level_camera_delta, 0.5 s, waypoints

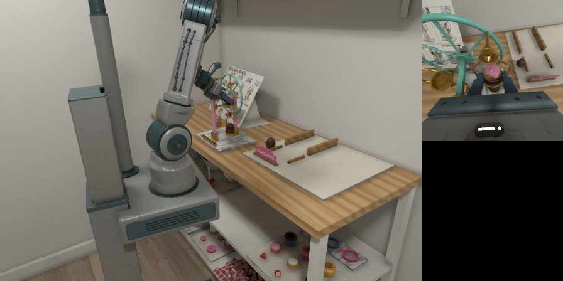R 56 384 1343, 65 68 34, 47 0 -88, 40. Base. Camera 1464, -2 39 92, 100 5 0

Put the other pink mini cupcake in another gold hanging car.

R499501499500500500499 B500500500
